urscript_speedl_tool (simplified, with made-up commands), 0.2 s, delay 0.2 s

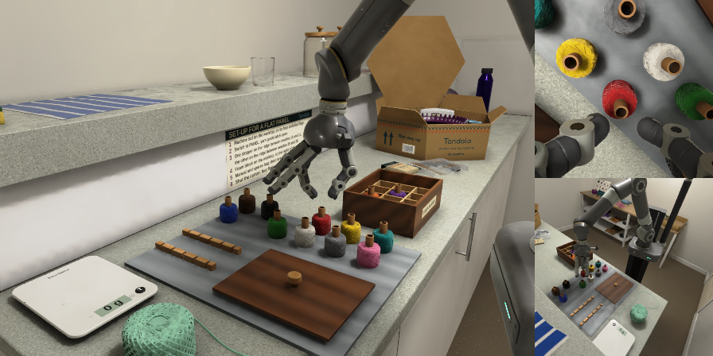R 126 324 893, -8 100 -1, -98 -8 -16, 24, tips 0 -25 176, 30 122 159, 0 22 178, -30 124 157. Base. Camera 442, 0 31 95, 100 1 0

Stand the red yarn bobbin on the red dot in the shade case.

speedl(in_tool([-0.009, -0.009, 0.110, 0.00, 0.00, 0.00]), a=5)
rq_move(214)
set_thumb([0.000, 0.000, 0.000])
set_index([0.000, 0.000, 0.000])
set_middle([0.000, 0.000, 0.000])
set_ring([0.000, 0.000, 0.000])
set_base([0.000, 0.000, 0.00])
